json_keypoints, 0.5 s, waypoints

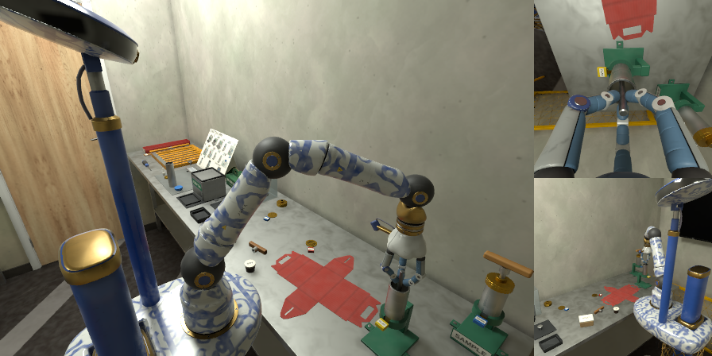R 469 -308 247, 4 -2 -100, 85 -52 4, 11, tips 0 -14 146, 11 6 146, -13 7 146. Base. Camera -139 -575 789, 53 75 -40, 81 -59 -2
{"arm": {"points": [464.8, -305.2, 367.0, 456.1, -299.7, 246.4, 482.7, -316.0, 247.8], "thumb": [0.0, -13.7, 145.6], "index": [11.1, 6.2, 146.4], "middle": [-12.7, 6.8, 146.4]}, "base": [0.0, 0.0, 0.000]}

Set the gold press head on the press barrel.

{"arm": {"points": [464.6, -305.5, 368.0, 452.4, -297.9, 247.2, 486.0, -318.4, 249.0], "thumb": [0.0, -17.3, 146.8], "index": [15.4, 8.5, 146.5], "middle": [-15.6, 8.9, 146.8]}, "base": [-0.2, -0.1, 0.000]}
